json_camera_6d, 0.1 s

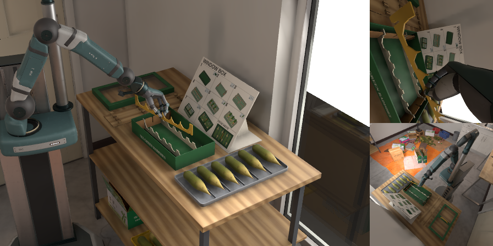R -100 -37 2231, 36 92 14, 68 -36 64, 0, tips 16 40 124, 21 54 124, 4 53 124. Base. Camera 2199, 0 -84 -54
{"arm": {"position": [-0.100, -0.037, 2.231], "rotation": [-0.642, 0.133, 0.755, 0.679, -0.359, 0.640], "gripper": 0.000, "thumb": [0.016, 0.040, 0.124], "index": [0.021, 0.054, 0.124], "middle": [0.004, 0.053, 0.124]}, "base": [0.000, 0.000, 0.000]}

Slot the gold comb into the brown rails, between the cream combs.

{"arm": {"position": [-0.100, -0.036, 2.230], "rotation": [-0.643, 0.129, 0.755, 0.680, -0.359, 0.640], "gripper": 0.000, "thumb": [0.016, 0.053, 0.119], "index": [0.020, 0.047, 0.122], "middle": [0.005, 0.047, 0.120]}, "base": [-0.052, 0.002, -0.066]}
